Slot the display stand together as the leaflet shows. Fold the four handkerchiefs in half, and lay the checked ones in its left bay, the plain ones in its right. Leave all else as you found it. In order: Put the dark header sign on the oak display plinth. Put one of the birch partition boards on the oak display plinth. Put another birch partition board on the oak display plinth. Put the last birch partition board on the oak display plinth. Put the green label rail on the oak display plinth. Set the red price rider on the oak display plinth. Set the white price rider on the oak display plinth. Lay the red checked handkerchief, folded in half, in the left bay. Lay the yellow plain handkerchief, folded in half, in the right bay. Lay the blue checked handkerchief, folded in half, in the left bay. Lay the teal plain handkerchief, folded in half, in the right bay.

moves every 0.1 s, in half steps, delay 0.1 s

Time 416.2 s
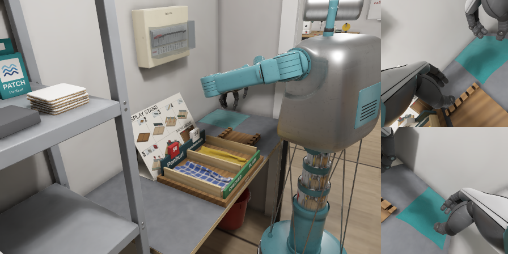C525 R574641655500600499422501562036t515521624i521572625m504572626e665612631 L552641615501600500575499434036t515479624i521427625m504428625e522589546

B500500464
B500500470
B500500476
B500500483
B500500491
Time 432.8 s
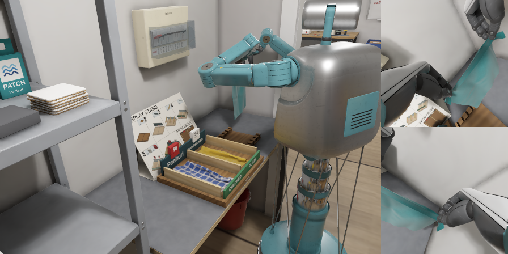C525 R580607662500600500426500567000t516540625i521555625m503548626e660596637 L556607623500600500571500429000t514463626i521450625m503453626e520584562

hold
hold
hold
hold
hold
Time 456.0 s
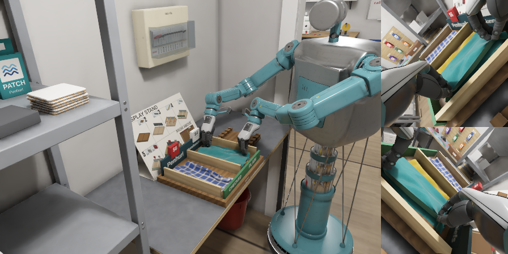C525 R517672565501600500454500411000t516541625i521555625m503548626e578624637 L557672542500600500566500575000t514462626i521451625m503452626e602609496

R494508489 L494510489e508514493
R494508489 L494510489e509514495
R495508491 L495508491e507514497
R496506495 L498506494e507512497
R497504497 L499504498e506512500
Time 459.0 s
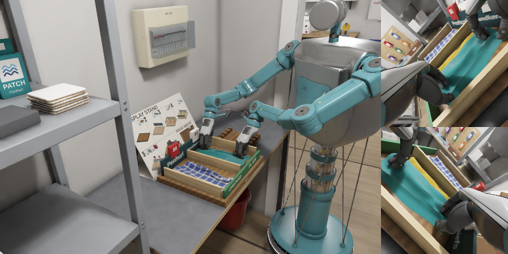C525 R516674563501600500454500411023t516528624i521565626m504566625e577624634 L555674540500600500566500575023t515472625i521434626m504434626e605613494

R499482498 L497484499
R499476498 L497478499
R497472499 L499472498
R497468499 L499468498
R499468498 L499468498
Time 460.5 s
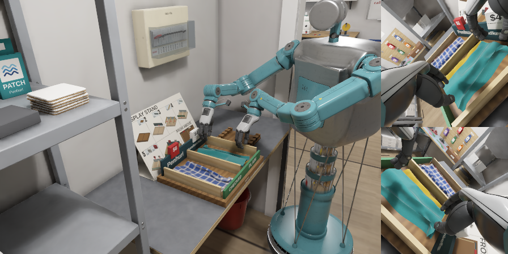C525 R516658562501600500454500411043t516518624i521576626m504576625e573620636 L555658539500600500566500575042t515481625i521425626m504425626e602607491

R525444510500506500500t500484500i500515500m500514500 L518450480500506500500t500516500i500485500m500485500e487452464
R543450518500510500500m500509500 L531456467500510500500e491444448
R556460524500514500500 L540464459500514500500e500440436
R564470528500518500500 L546474453499518498500m500498499e506438431
R569478530500520500500 L550478450499518498500e511436432
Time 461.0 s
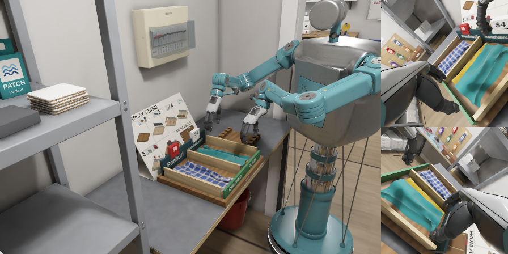C525 R528646567500600500444500417073t515503624i521591626m504591625e577619646 L564647530499600500574500567072t515497625i521410626m504410626e601592477

R569478532500520500500e524496549 L550480451499518498500e517436436
R569478532501518497500 L550480451499518498500e526452437
R567478531501518497500 L548480452499518498500e534468436
R562480528499518498500 L545482454500516500500e537480439
R557482526500516500500 L540484457499514498500e537482446
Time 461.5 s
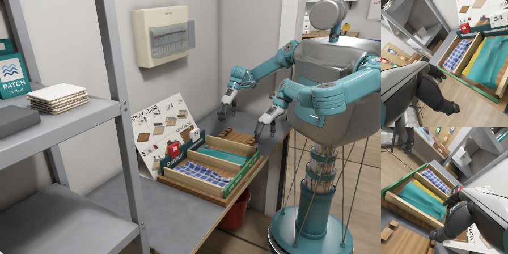C525 R546640576500600500430499428073t515502624i521591626m504591625e584618658 L577642517499600500584500554073t515497625i521410626m504409625e608580460

R547486523502512499500 L532486467499512498500
R536488516502510499500 L527490475500510500500
R525492510 L517494483500506500500
R515496507499504498500 L510496488
R506498504499502498500 L504498494499502498500
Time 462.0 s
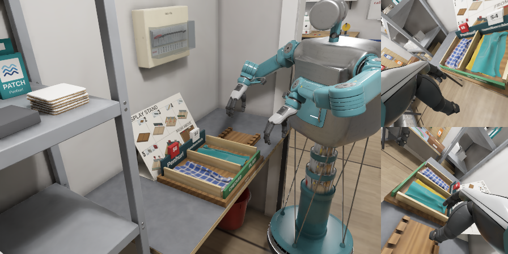C525 R555637580500600500425500434073t515502624i521591626m504591625e587617662 L583639511500600500588500548073t515497625i521410626m504409625e615578451

hold
L500500500500500500500
hold
hold
hold
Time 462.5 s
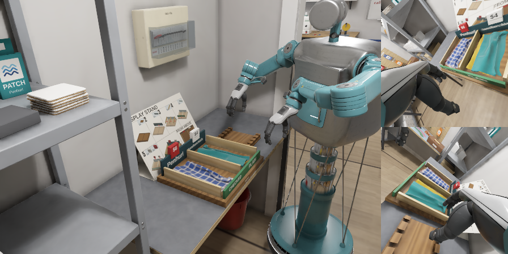C525 R555637580500600500425500434073t515502624i521591626m504591625e587617662 L584639511500600500588500547073t515497625i521410626m504409625e616578451

hold
hold
hold
hold
hold
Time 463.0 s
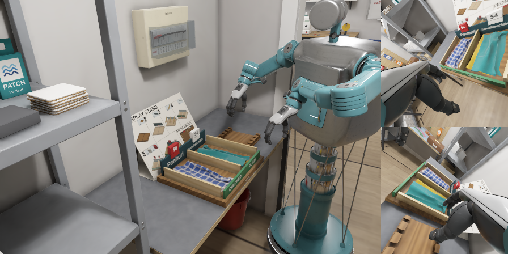C525 R555637580500600500425500434073t515502624i521591626m504591625e587617662 L584639511500600500588500547073t515497625i521410626m504409625e616578451

done
